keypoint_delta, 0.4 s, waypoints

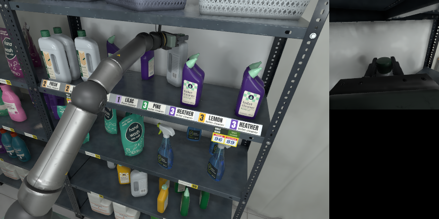R 92 227 991, 77 2 64, 64 0 -77, 35. Base. Camera 1240, 2 54 84, 100 -3 0

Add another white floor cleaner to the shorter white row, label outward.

R500488500521500473477500526 B500500500
